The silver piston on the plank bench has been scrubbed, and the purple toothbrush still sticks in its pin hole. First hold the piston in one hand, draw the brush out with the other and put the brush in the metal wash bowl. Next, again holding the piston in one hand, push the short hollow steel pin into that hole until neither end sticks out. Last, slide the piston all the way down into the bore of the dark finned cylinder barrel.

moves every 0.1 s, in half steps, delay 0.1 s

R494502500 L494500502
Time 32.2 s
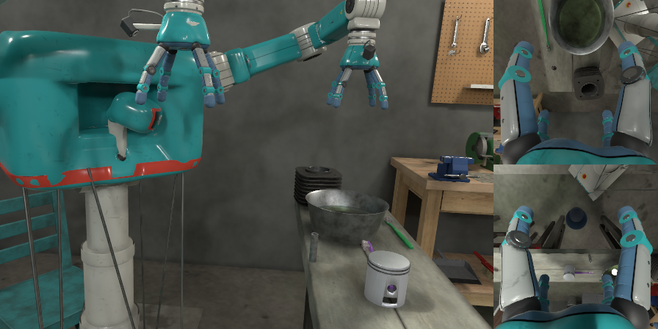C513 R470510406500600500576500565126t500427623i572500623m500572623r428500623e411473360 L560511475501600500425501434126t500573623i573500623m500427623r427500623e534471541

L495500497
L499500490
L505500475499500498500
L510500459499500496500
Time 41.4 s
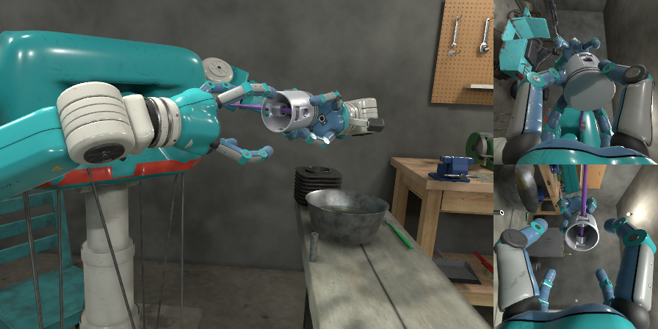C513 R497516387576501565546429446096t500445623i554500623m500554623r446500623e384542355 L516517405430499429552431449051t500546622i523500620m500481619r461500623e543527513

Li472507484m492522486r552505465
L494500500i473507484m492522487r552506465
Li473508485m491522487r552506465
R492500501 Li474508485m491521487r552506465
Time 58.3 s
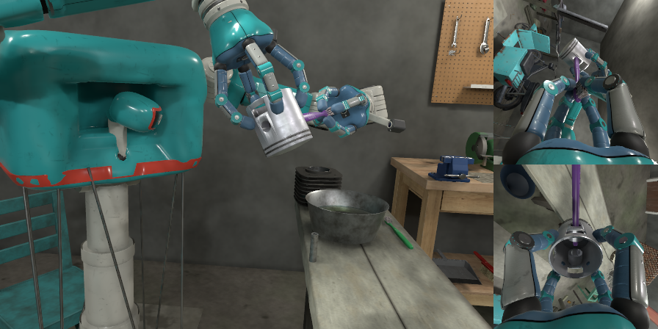C513 R503511370546586476510469406054t500463622i537500622m500530622r470500622e410486355 L529514402444504417570449450008t500517622i509500623m500496622r490500623e545519516

Ri451493466m509463479r537491479 L526498542
Ri451493466m509463479r537491479 L524498543
Ri451493466m509463479r537491479 L517498534
Ri451493467m509463479r537491479 L507498517
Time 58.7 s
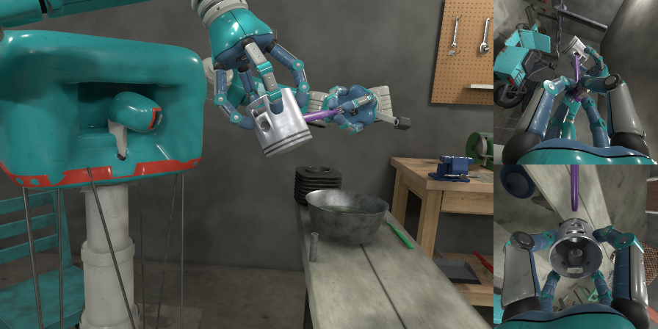C513 R503511369545586476509469406054t500463622i537500622m500530622r470500622e410486355 L535513411444505417570449450008t500517622i509500623m500496622r490500623e544518524

Ri451493467m509463479r537491479 L499498503
Ri451493466m509463479r537491479
Ri451493466m509463479r537491479
Ri451493466m509463479r537491479 L501502508500502494500m500537457
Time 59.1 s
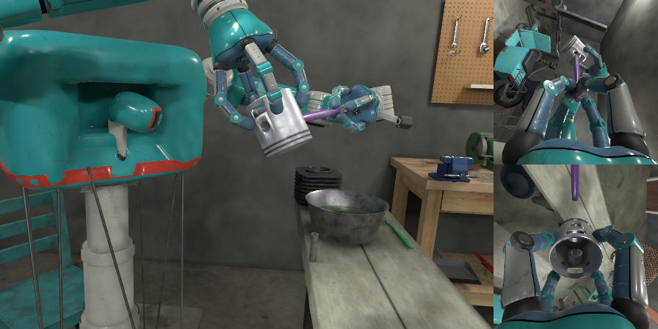C513 R503511369545586476509469406054t500463622i537500622m500530622r470500622e410486355 L535513411444504417570449450008t500517622i509500623m500496622r490500623e544518524

Ri451493466m509463479r537491479 L515508529498508480500
Ri451493466m509463479r537490479 L533516552495512466500
Ri451492467m509463480r537490480 L546522573496518453500e498482526
Ri451492467m509463480r537490480 L554524586493522446500e499476523
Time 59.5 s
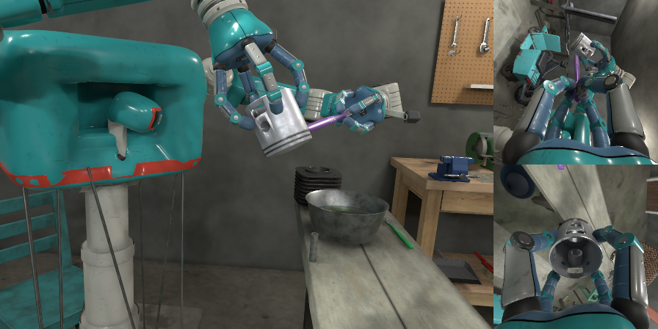C513 R503511370545586476510469406054t500463622i537500622m500530622r470500622e410487355 L542517422439516422552434446008t500517622i509500623m500496622r490500623e543515529

Ri451492466m509463479r537490479 L558526591494526441500e498476520
Ri451492466m510463479r537490479 L559528593494528441500e499484511
Ri451492466m510463479r537490479 L561528592493530444500e503484501
Ri451492466m510463479r536490479 L559530593491534446500
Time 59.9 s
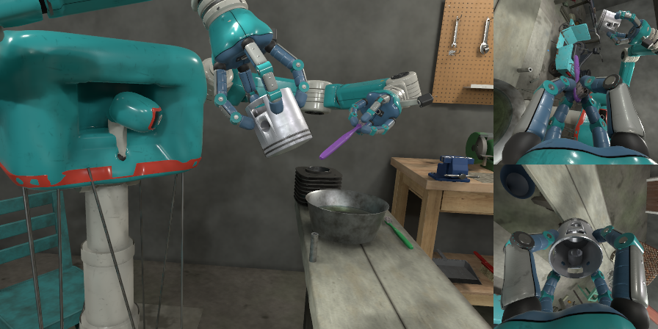C513 R503511370545586476510469406054t500463622i537500622m500530622r470500622e410487355 L556523442437540434508418443008t500517622i509500623m500496622r490500623e543509534

Ri451492466m510464479r536490479 L558528591492540448500
Ri451492467m510464480r536490480 L558528591493542450500
Ri451492467m510464480r536490480 L556532589493542450500
Ri451492466m510464479r536490480 L541542577494538456500
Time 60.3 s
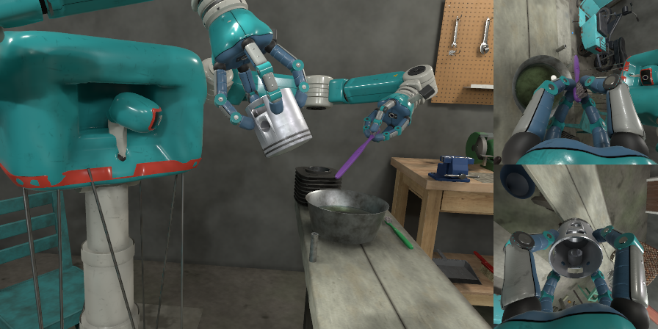C513 R503511369545586476510469406054t500463622i537500622m500530622r470500622e410487355 L570530463438560450461421453008t500517622i509500623m500496622r490500623e543506533

Ri451492466m510464480r536490480 L509560541497524471500
Ri451492466m510464480r536490480 L483576507498512486500
Ri451492467m510464480r536490480 L470580486500504494500
Ri451492467m510464480r536490480 L469576481
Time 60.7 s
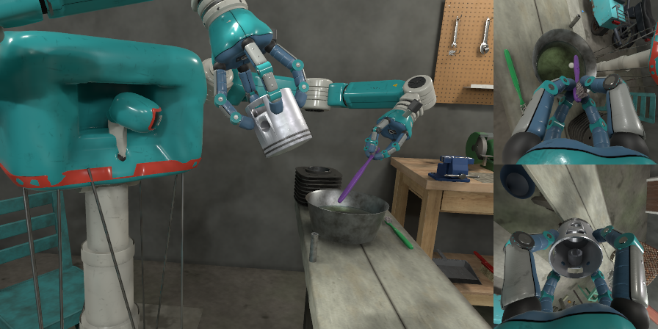C513 R503511370545586476510469406054t500463622i537500622m500530622r470500622e410487355 L571545467441568457445427460008t500517622i509500623m500496622r490500623e542510535

Ri451492466m510464480r536490480 L469562482
Ri451492466m510464480r536490480 L475544487
R494500502500500500500i451492466m510464480r536490480 L485522492t500469475m500537458
Ri451492466m510464479r536490480
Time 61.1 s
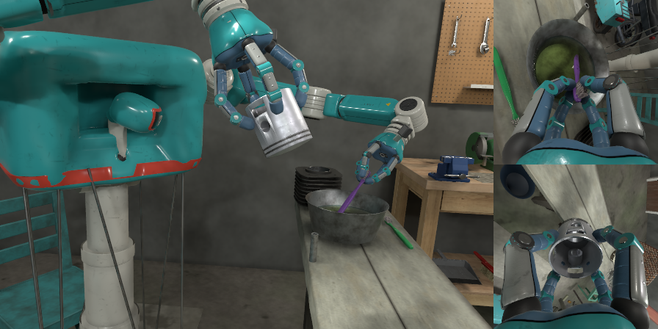C513 R503511370545586476510469406054t500463622i537500622m500530622r470500622e410487355 L567555464441568457445427459008t500517622i509500623m500496622r490500623e541514535

Ri451492466m510464479r536490480
Ri451492466m510464479r536490480
Ri451492466m510464479r536490480
Ri451492466m510464479r536490480 L494498502
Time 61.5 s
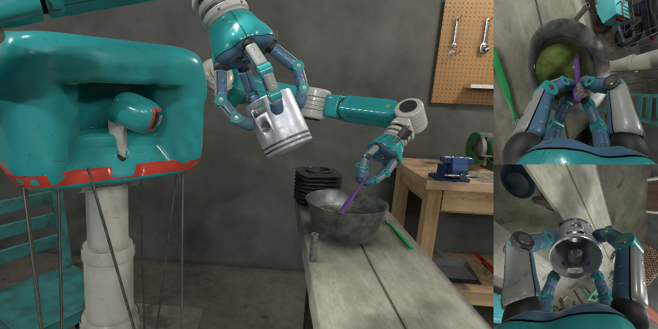C513 R503511370545586476510469406054t500463622i537500622m500530622r470500622e410487355 L567555464441568457445427459008t500517622i509500623m500496622r490500623e541514535

Ri451492466m510464479r536490480 L494496502
Ri451492466m510464479r536490480
Ri451492466m510464479r536490480
Ri451492466m510464479r536489480
Ri451492466m510464479r536489480
Ri451492466m510464479r536489480 Lt500472480i461499461m500533466r539499462
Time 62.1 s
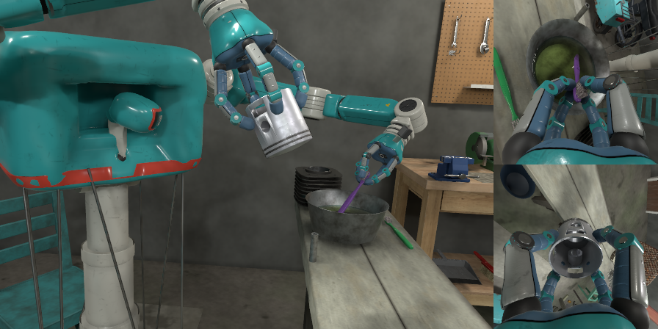C513 R503511370545586476510469406054t500463622i537500622m500530622r470500622e410487355 L567555464441568457445427459008t500517622i509500623m500496622r490500623e541514535

Ri451492466m510464479r536489480 Lt500487493i480499487m500517488r520499487
Ri451492466m510464479r536489480 Lt500501500i500500501m500499500r500500501
Ri451492466m510464479r536489480 Lt500502500i502500500m500498500r498500500
Ri451492466m510464479r536489480 Lt500503500i502500500m500497500r497500500
Ri451492466m510464479r536489480 Lt500503500i503500499m500497500r497500499
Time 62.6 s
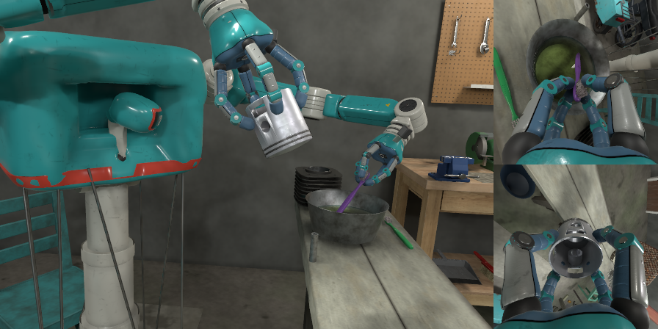C513 R503511370545586476510469406054t500463622i537500622m500530622r470500622e410487355 L567555464441568457445427459014t500520622i512500624m500493622r487500624e541514535

Ri451492466m510464479r536489480 Lt500511500i516500499m500482500r485500499
Ri451492466m510464479r536489480 Lt500516501i521500499m500476501r481500499
Ri451492466m510464479r536489480 Lt500512501i518500500r484500500
Ri451492466m510464479r536489480 Lt500504500
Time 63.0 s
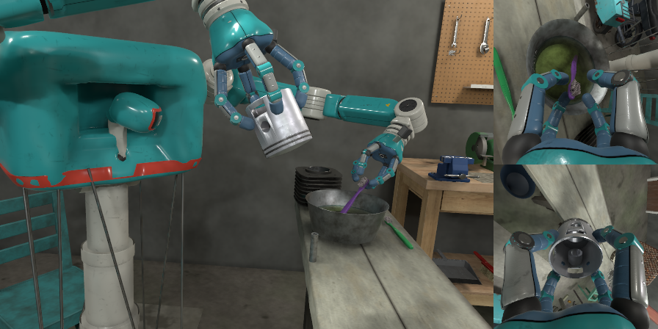C513 R503511370545586476510469406054t500463622i537500622m500530622r470500622e410487355 L567555464441568457445427459046t500534623i528500623m500475623r472500623e541514535

Ri451492466m510464479r536489480 Lt500498500i504500500
Ri451492466m510464479r536489480
Ri451492466m510464479r536489480
Ri451492466m510464479r536489480 Lm500499500
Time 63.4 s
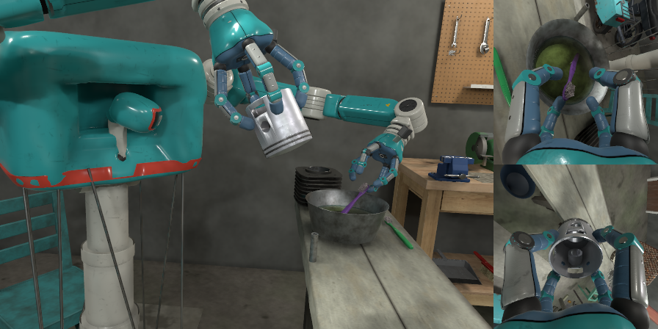C513 R503511370545586476510469406054t500463622i537500622m500530622r470500622e410487355 L567555464441568457445427459050t500532623i532500623m500469623r469500623e541514535

Ri451492466m510464479r536489480 L496498501
Ri451492466m510464479r536489480 L505484509
Ri451492466m510464479r536489480 L519464519
Ri451492466m510464479r536489480 L526440521500504494500
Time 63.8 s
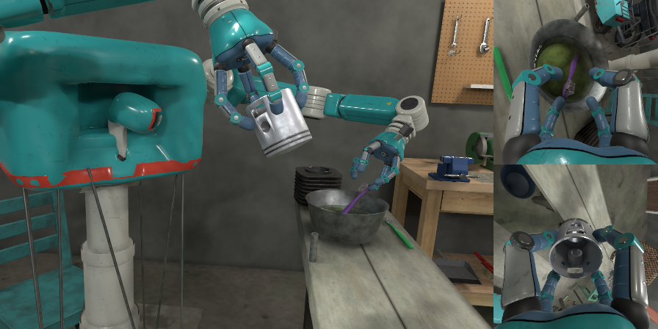C513 R503511370545586476510469406054t500463622i537500622m500530622r470500622e410487355 L569551466441568457445427459050t500532623i532500623m500468623r469500623e542513535

Ri451492466m510464479r536489480 L524426516500508487500
Ri451492466m510464479r536489480 L491444480503516476500
Ri451492466m510464479r536489480 L450476440506524465500
Ri451492466m510464479r536489480 L426500419508526458500
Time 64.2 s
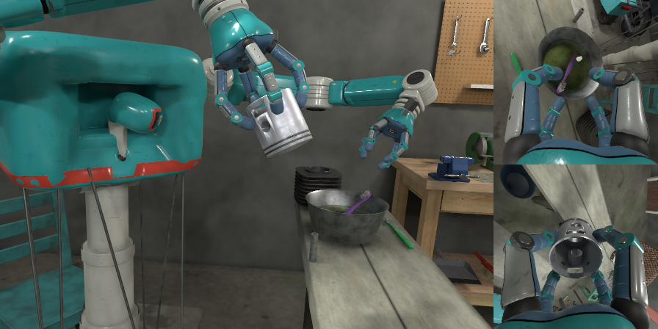C513 R503511370545586476510469406054t500463622i537500622m500530622r470500622e410487355 L569541462449578465429438465050t500532623i532500623m500468623r469500623e543507532

Ri451492466m510464479r536489480 L420508414508526458500
Ri451492466m510464479r536489480 L419510417506528460500
Ri451492466m510464479r536489480 L418510415509530462500
Ri451492466m510464479r536489480 L420510414512530465500
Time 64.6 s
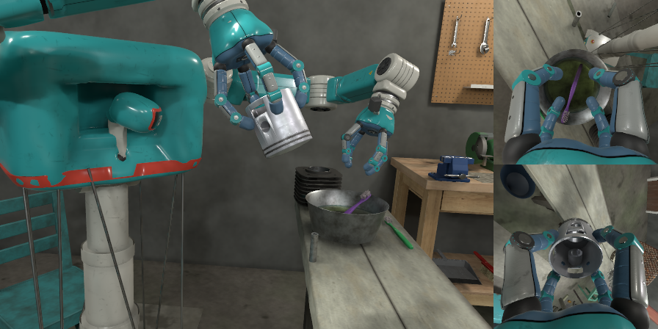C513 R503511370545586476510469406054t500463622i537500622m500530622r470500622e410487355 L553543444469593479409465479050t500532623i532500623m500468623r469500623e546507522

Ri451492466m510464479r536489480 L420510414514530466500
Ri451492466m510464479r536489480 L419512417514530466500
Ri451492466m510464479r536489480 L420514418515530468500
Ri451492466m510464479r536489480 L433530433512526473500
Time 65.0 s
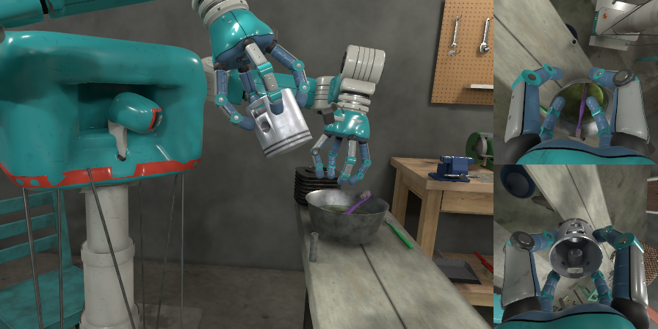C513 R503511370545586476510469406054t500463622i537500622m500530622r470500622e410487355 L538546425491599495400491499050t500532623i532500623m500468623r469500623e546508497

Ri451492466m510464479r536489480 L451550452510518480500
Ri451492466m510464479r536489480 L473560473505510490500
Ri451492466m510464479r536489480 L489554491501504497500
Ri451492466m510464479r536489480 L494534502
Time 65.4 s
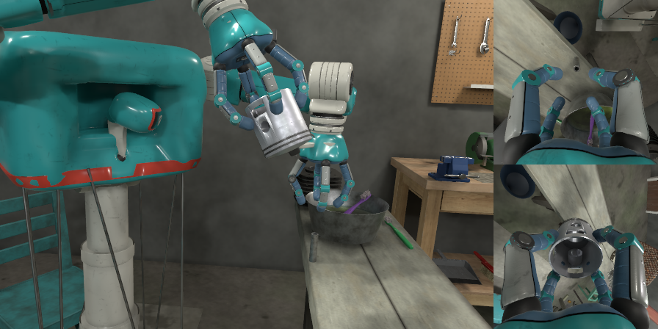C513 R503511370545586476510469406054t500463622i537500622m500530622r470500622e410487355 L532557419500600500400500508050t500532623i532500623m500468623r469500623e543513487

Ri451492466m510464479r536489480 L494514502
Ri451492466m510464479r536489480
Ri451492466m510464479r536489480
Ri451492466m510464479r536489480 Lt500498500i498500500m500503500r502500500
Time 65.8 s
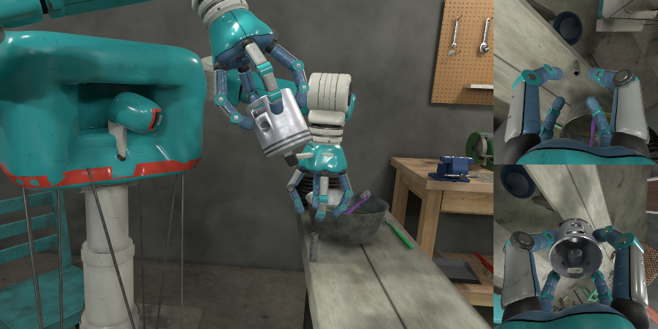C513 R503511370545586476510469406054t500463622i537500622m500530622r470500622e410487355 L532559419500600500400500508050t500532623i532500623m500468623r469500623e543514487

Ri451492466m510464479r536489480 L496512501t500490500i490500500m500511500r511500500
Ri451492466m510464479r536489480 L496530499t500494498i491500497m500510497r509500497
Ri451492466m510464479r536489480 L494544500t500499500i499500500m500502500r501500500
Ri451492466m510464479r536489480 L494548500t500496500i496500500m500505500r504500500
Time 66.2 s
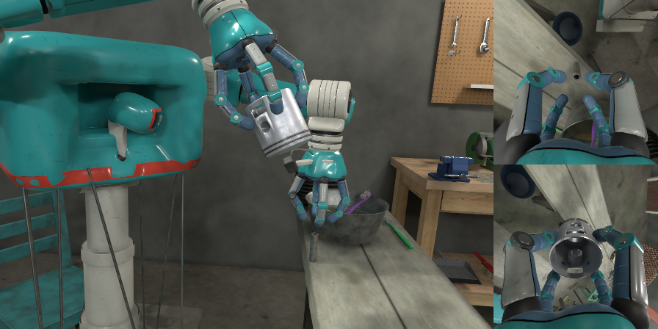C513 R503511370545586476510469406054t500463622i537500622m500530622r470500622e410487355 L532564419500600500400500508035t500525622i524500621m500477622r477500622e543516488

Ri451492467m510464480r536489480 L494544500499500498500t500498501i499500501m500502501r502500501
Ri451492467m510464480r536489480 L494536500t500497501i497500501r503500501
Ri451492466m510464479r536489480 L494522500t500497500i496500500m500503500r503500500
Ri451492466m510464479r536489480 Lt500488495i483500493m500517492r517500493
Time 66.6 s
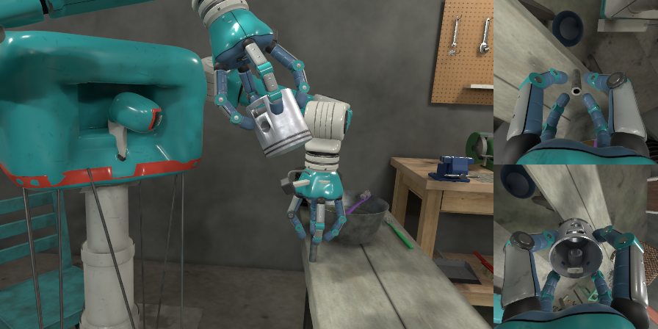C513 R503511370545586476510469406054t500463622i537500622m500530622r470500622e410487355 L531572419500600500400500508031t500523623i523500623m500479623r478500623e542520488

Ri451492466m510464479r536489480 Lt500498500i499500500m500501500r501500500
Ri451492467m510464480r536489480 Lt500494498i491500497m500509497r509500497
Ri451492467m510464480r536489480 L496500501t500504502i506500503m500493503r493500503
Ri451492466m510464479r536489480 Lt500501501i502500502m500498502r498500502
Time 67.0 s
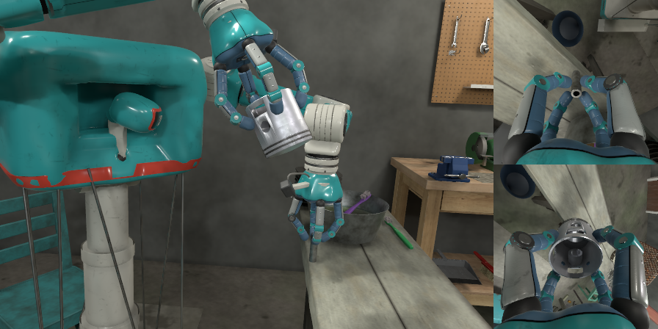C513 R503511370545586476510469406054t500463622i537500622m500530622r470500622e410487355 L531572419500600500400501508017t500517621i515500621m500486621r485500621e542520488

Ri451492466m510464479r536489480 Lt500499502i500500503m500500503r500500503
Ri451492466m510464479r536489480 Li498500501r503500501
Ri451492467m510464480r536489480 Lt500496500i496500500m500504500r505500500
Ri451492467m510464480r536489480 Lt500495500i494500500m500506500r506500500
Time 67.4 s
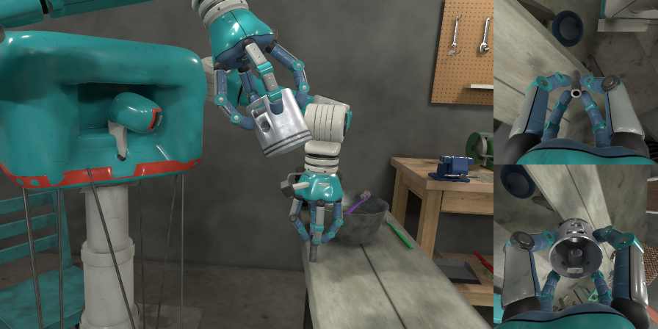C513 R503511370545586476510469406054t500463622i537500622m500530622r470500622e410487355 L531572419500600500400500508017t500516623i516500623m500485624r485500623e542520488

Ri451492467m510464480r536489480 Lt500495500m500506500r505500500
Ri451492466m510464479r536489480 Lt500495500i495500500m500505500r505500500
Ri451492466m510464479r536489480 Lt500499500i494500500m500501500r502500500
Ri451492467m510464480r536489480 Lt500493496i490500494m500511494r511500494
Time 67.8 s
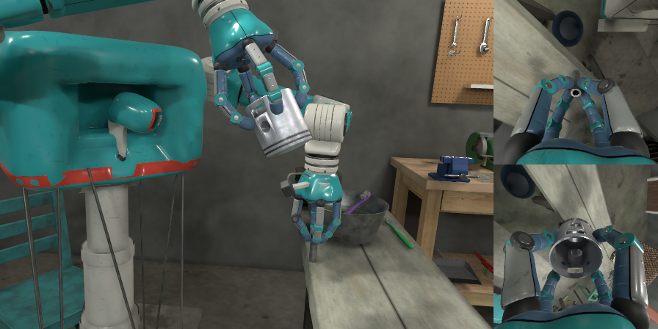C513 R503511370545586476510469406054t500463622i537500622m500530622r470500622e410487355 L531572419500600500400501508011t500512624i512500624m500489624r488500624e542520488

Ri451492467m510464480r536489480 Lt500485491i479500486m500523485r522500485
Ri451492467m510464480r536489480 Lt500479485i470500476m500531475r531500475
Ri451492466m510464479r536489480 Lt500479486
Ri451492466m510464479r536489480 Lt500480486r530500477
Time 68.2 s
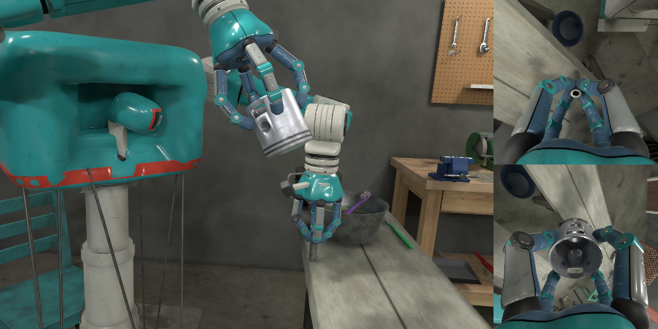C513 R503511370545586476510469406054t500463622i537500622m500530622r470500622e410487355 L531572419500600500400501508007t500511622i510500623m500491623r490500623e542520488

Ri451492467m510464480r536489480 Lm500529477
Ri451492467m510464480r536489480
Ri451492467m510464480r536489480
Ri451492466m510464479r536489480
Ri451492466m510464479r536489480
Ri451492467m510464480r536489480
Ri451492467m510464480r536489480
Ri451492467m510464480r536489480
Ri451492466m510464479r536489479
Ri451492466m510464479r536489479
Ri451492467m510464480r536489480 L496498499
R494498502500502500500i451492467m510464479r536489480 L496476499
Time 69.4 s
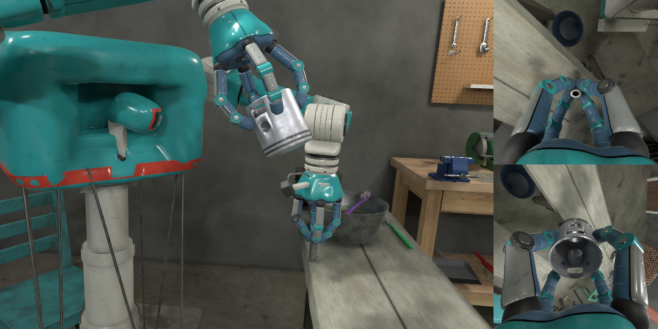C513 R503511370545586476510469406054t500463622i537500622m500530622r470500622e410487355 L531572419500600500400500508007t500510622i510500623m500490623r490500623e542520488

R494498502500504500500i451492467m510464480r536489480 L496448499
R494500502500506500500i451492466m510464479r536489479 L496420499499500503500
R494500502498508501500i451492466m510464479r536489479 L497400497494500508500
R494500502498508501500i451492467m510464480r536489480 L501394485483500520500
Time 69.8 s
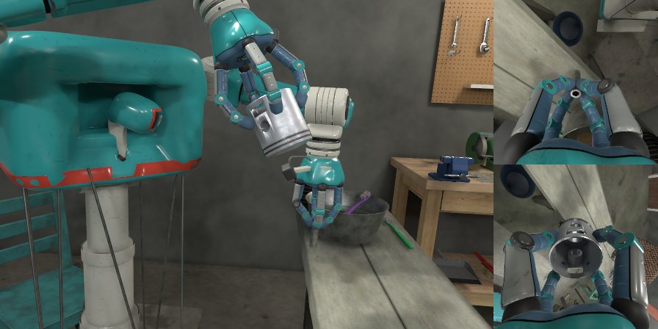C513 R503511370544586474506469405054t500463622i537500622m500530622r470500622e411486356 L531559418499600499400499508007t500510622i510500623m500490623r490500623e544512488

R494500502498508501500i451492467m510464479r536489480 L504398473472500532500
R494500502498510501500i451492467m510464480r536489480 L508410466463498541500
R497500503498510501500i451492466m510464479r536489479 L509424462458498547500
R495500504498510501500i451492466m510464479r536489479 L511432461457498549500
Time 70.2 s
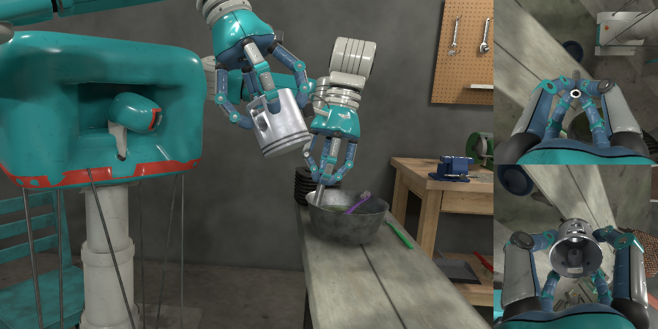C513 R503511370541586470500467406054t500463622i537500622m500530622r470500622e412485358 L532538412474594476403476510007t500510622i510500623m500490623r490500623e545510492

R494500502498512501500i451492467m510464480r536489480 L510434459457500549500
R494500502498510501500i451492467m510464479r536489480 L508434458455500550500
R494500502500508500500i451492467m510464480r536489480 L506436458457500549500
R494500502500508500500i451492466m510464479r536489479 L506436458457498549500
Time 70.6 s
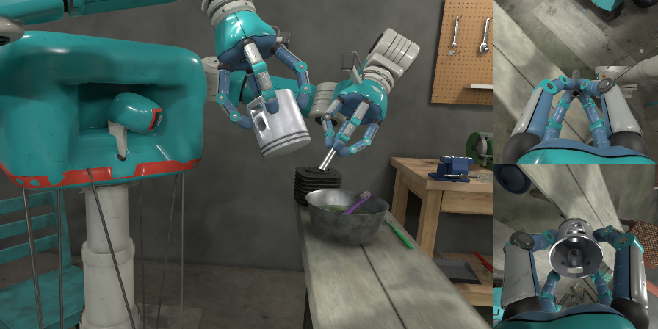C513 R503511370538586466494466406054t500463622i537500622m500530622r470500622e414484359 L535523402444566450418447523007t500510622i510500623m500490623r490500623e544516492

R494500502498508501500i451492466m510464479r536489479 L501440458459498549500
R494500502498508501500i451492467m510464480r536489480 L480460450466500538500
R494500502500506500500i451492467m510464479r536489480 L453482439479500526500
R494500500500504500500i451492467m510464480r536489480 L443500445491500511500
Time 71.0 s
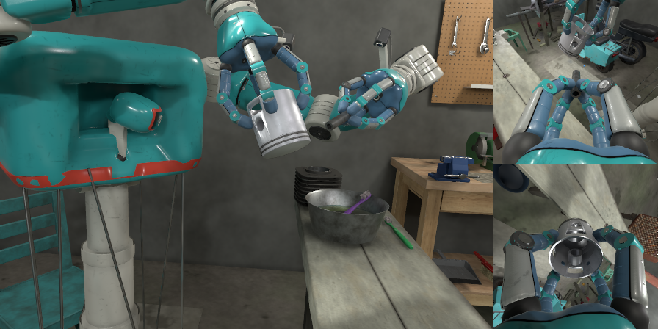C513 R503511370535586463488465407054t500463622i537500622m500530622r470500622e415484360 L533512392429530436437433539007t500510622i510500623m500490623r490500623e540524484

R492500501500504500500i451492466m510464479r536489479 L447508458497500503500
Ri451492466m510464479r536489479 L466508479
Ri451492467m510464480r536489480
Ri451492467m510464479r536489480
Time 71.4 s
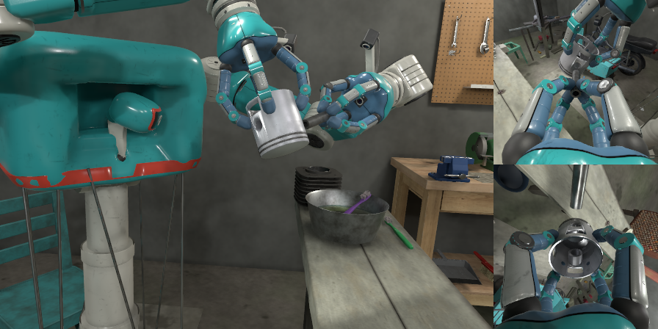C513 R503512370534586462486465407054t500463622i537500622m500530622r470500622e416484361 L525513384428525436439432541007t500510622i510500623m500490623r490500623e538526480

Ri451492467m510464480r536489480
Ri451492466m510464479r536489479
Ri451492466m510464479r536489479
Ri451492467m510464479r536489480
Ri451492467m510464479r536489480
Ri451492467m510464480r536489480
Ri451492466m510464479r536489479
Ri451492466m510464479r536489479
Ri451492467m510464479r536489480
Ri451492467m510464479r536489480 L491500497502500499500
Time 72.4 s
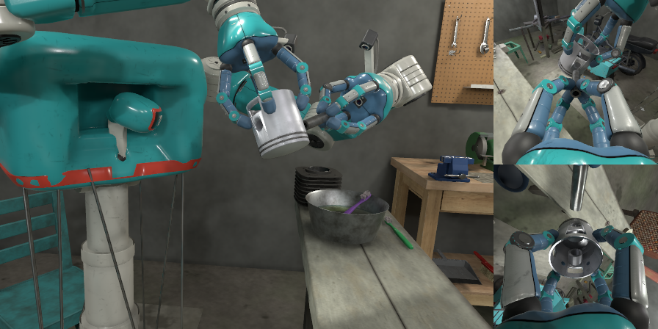C513 R503512370534586462486465407054t500463622i537500622m500530622r470500622e416484361 L525513384428526436439432541007t500510622i510500623m500490623r490500623e538526480

Ri451492467m510464479r536489480 L484496488505504496500
Ri451492466m510464479r536489479 L478494484505506496500t500481487i471500477r529500478
Ri451492466m510464479r536489479 L479498486503504497500
Ri451492467m510464479r536489480 L482502491
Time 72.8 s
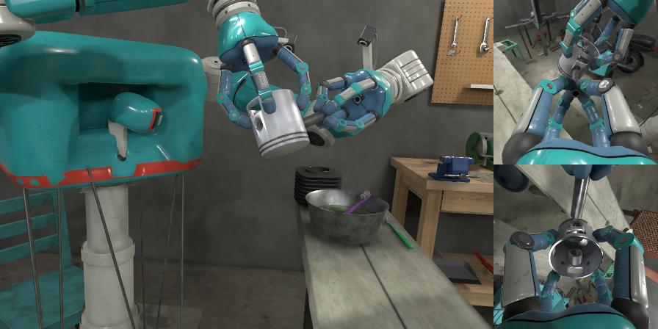C513 R503512370534586462486465407054t500463622i537500622m500530622r470500622e416484361 L522512381427528438439432541007t500510622i510500623m500490623r490500623e537523477

Ri451492467m510464479r536489480 L488500495
Ri451492467m510464479r536489480 L489498497
Ri451492466m510464479r536489479 L490498501
Ri451492466m510464479r536489479 L492496501
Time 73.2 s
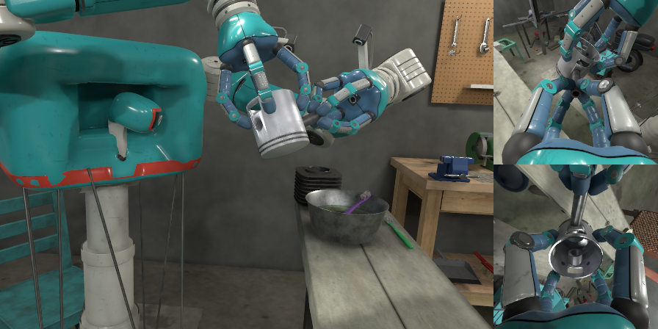C513 R503512370534586462486465407054t500463622i537500622m500530622r470500622e416484361 L521512380427529439439432541007t500510622i510500623m500491623r490500623e537523476

Ri451492467m510464479r536489480 L495496497
Ri451492467m510464479r536489480 L497496497499500503500
Ri451492467m510464479r536489480 L496500499494500506500
Ri451492467m510464479r536489480 L494504502489500512500
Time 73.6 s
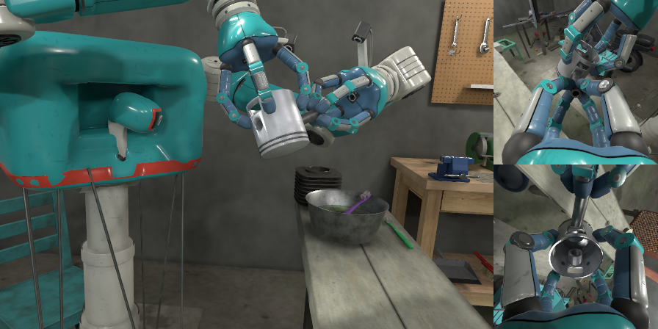C513 R503511370534586462486465407054t500463622i537500622m500530622r470500622e416484361 L521512380426528438440432542007t500510622i510500623m500491623r490500623e536524476

Ri451492467m510464479r536489480 L495508504485498519500
Ri451492467m510464479r536489480 L497512503484498522500
Ri451492467m510464479r536489480 L496512501483500520500
Ri451492467m510464479r536489480 L494512500486500517500
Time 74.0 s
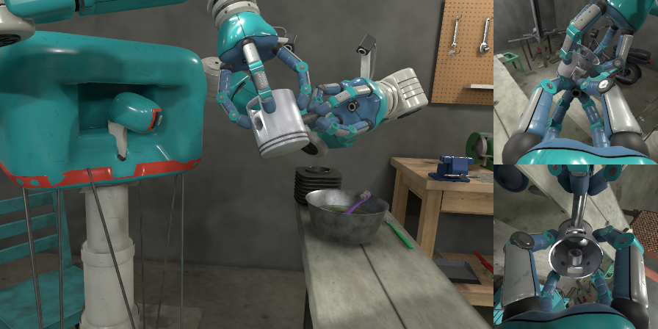C513 R503511370534586462486465407054t500463622i537500622m500530622r470500622e416484361 L521513380424511436449429549007t500510622i510500623m500491623r490500623e533532477

Ri451492467m510464479r536489480 L491508497
R494500502i451492467m510464479r536489480 L491504497
Ri451492467m510464479r536489480 L487502493
Ri451492467m510464479r536489480 L486504494
